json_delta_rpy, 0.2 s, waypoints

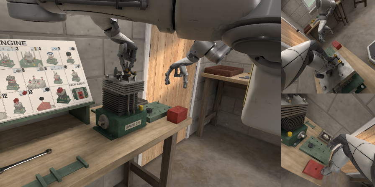R 531 -297 202, 0 0 -100, 100 -1 0, 83, tips 10 1 134, 26 101 136, 7 100 135, -11 44 71. L 614 -25 294, 1 0 -100, 16 99 0, 1, tips 17 -38 134, 17 -63 135, 7 -48 70, -11 -45 61. Base. Camera 42 512 422, 64 -71 -29, -73 -68 6

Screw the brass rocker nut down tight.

{"right": {"position": {"x": 0.3, "y": 0.2, "z": 0.4}, "thumb": {"thumb_x": 0.5, "thumb_y": 0.9, "thumb_z": 0.0}, "index": {"index_x": 0.0, "index_y": -0.5, "index_z": -0.1}, "ring": {"ring_x": 0.0, "ring_y": 1.0, "ring_z": -1.4}}, "left": {"position": {"x": -0.1, "y": -1.1, "z": 0.6}, "rotation": {"roll": 0.1, "pitch": 0.3, "yaw": 2.9}, "grip": 0.02, "thumb": {"thumb_x": -0.1, "thumb_y": 0.3, "thumb_z": -1.0}, "index": {"index_x": 0.2, "index_y": -1.1, "index_z": 0.1}, "middle": {"middle_x": 0.0, "middle_y": 0.0, "middle_z": 1.4}, "ring": {"ring_x": 0.0, "ring_y": 0.5, "ring_z": 0.4}}, "base": {"forward": 0.1, "left": 0.0, "turn_left": 0.0}}
